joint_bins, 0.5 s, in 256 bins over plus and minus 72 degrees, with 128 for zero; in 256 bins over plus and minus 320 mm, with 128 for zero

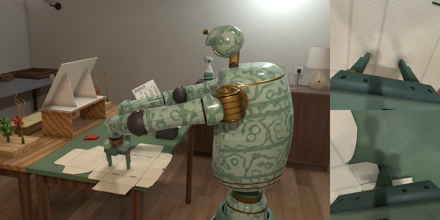R joints 81 17 -82 44 103 -95 57, 634 -206 12, -1 -1 -100, -1 -100 1, 0. L joints 86 13 -99 63 112 -76 -20, 576 42 17, 0 -20 -98, -100 1 0, 80. Torso joints 268. Base. Camera 1 1325 646, 26 -93 -25, -96 -27 2

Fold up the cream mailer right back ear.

128 127 128 128 128 128 129 0 128 128 128 128 128 128 128 186 128 128 128 128
